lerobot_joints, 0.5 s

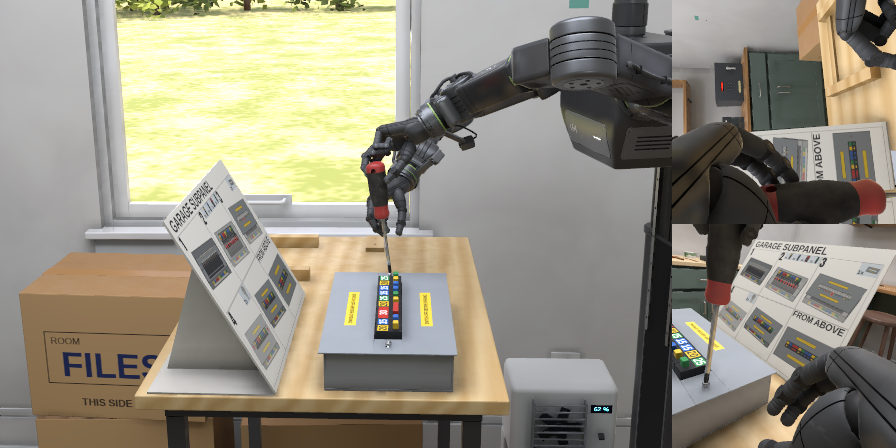R joints 61 41 -84 109 35 -32 78, 511 10 114, -3 59 -81, 94 28 17, 18, tips 13 24 104, 20 54 105, 5 55 105, -8 34 56, -18 33 50. L joints 114 41 -119 122 37 -60 40, 557 127 248, 54 42 -73, -65 76 -5, 26, tips 12 -20 104, 20 -59 105, 4 -58 105, -8 -36 47, -18 -35 43. Torso joints 751. Base. Camera 861 1698 619, -14 -95 -27, -99 15 -1
{"right_j1.pos": 61.3, "right_j2.pos": 40.8, "right_j3.pos": -83.9, "right_j4.pos": 108.6, "right_j5.pos": 35.3, "right_j6.pos": -32.2, "right_j7.pos": 78.3, "right_grip.pos": 22, "right_thumb_x.pos": 12.5, "right_thumb_y.pos": 24.1, "right_thumb_z.pos": 104.2, "right_index_x.pos": 20.0, "right_index_y.pos": 54.1, "right_index_z.pos": 105.3, "right_middle_x.pos": 5.1, "right_middle_y.pos": 55.1, "right_middle_z.pos": 105.2, "right_ring_x.pos": -8.3, "right_ring_y.pos": 33.7, "right_ring_z.pos": 55.7, "right_little_x.pos": -18.0, "right_little_y.pos": 32.7, "right_little_z.pos": 50.2, "left_j1.pos": 113.9, "left_j2.pos": 40.7, "left_j3.pos": -119.0, "left_j4.pos": 122.0, "left_j5.pos": 37.1, "left_j6.pos": -60.2, "left_j7.pos": 40.4, "left_grip.pos": 32, "left_thumb_x.pos": 11.9, "left_thumb_y.pos": -20.2, "left_thumb_z.pos": 104.3, "left_index_x.pos": 20.4, "left_index_y.pos": -59.5, "left_index_z.pos": 105.5, "left_middle_x.pos": 4.2, "left_middle_y.pos": -58.1, "left_middle_z.pos": 104.6, "left_ring_x.pos": -8.3, "left_ring_y.pos": -36.2, "left_ring_z.pos": 46.9, "left_little_x.pos": -18.0, "left_little_y.pos": -34.7, "left_little_z.pos": 42.6, "t1.pos": 750.7, "forward.pos": 0.0, "left.pos": 0.0, "turn_left.pos": 0.0}

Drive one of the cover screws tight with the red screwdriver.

{"right_j1.pos": 62.0, "right_j2.pos": 40.8, "right_j3.pos": -84.8, "right_j4.pos": 108.6, "right_j5.pos": 35.1, "right_j6.pos": -31.9, "right_j7.pos": 79.1, "right_grip.pos": 22, "right_thumb_x.pos": 12.5, "right_thumb_y.pos": 23.9, "right_thumb_z.pos": 104.3, "right_index_x.pos": 20.0, "right_index_y.pos": 53.6, "right_index_z.pos": 104.8, "right_middle_x.pos": 5.1, "right_middle_y.pos": 55.1, "right_middle_z.pos": 105.1, "right_ring_x.pos": -8.3, "right_ring_y.pos": 33.7, "right_ring_z.pos": 55.7, "right_little_x.pos": -17.9, "right_little_y.pos": 32.5, "right_little_z.pos": 50.1, "left_j1.pos": 115.1, "left_j2.pos": 42.4, "left_j3.pos": -119.3, "left_j4.pos": 122.7, "left_j5.pos": 41.6, "left_j6.pos": -58.0, "left_j7.pos": 38.4, "left_grip.pos": 14, "left_thumb_x.pos": 14.1, "left_thumb_y.pos": -40.3, "left_thumb_z.pos": 98.2, "left_index_x.pos": 18.7, "left_index_y.pos": -50.2, "left_index_z.pos": 103.1, "left_middle_x.pos": 4.4, "left_middle_y.pos": -48.0, "left_middle_z.pos": 100.7, "left_ring_x.pos": -8.6, "left_ring_y.pos": -35.6, "left_ring_z.pos": 46.5, "left_little_x.pos": -17.4, "left_little_y.pos": -34.0, "left_little_z.pos": 43.4, "t1.pos": 750.3, "forward.pos": 0.0, "left.pos": 0.1, "turn_left.pos": 0.0}
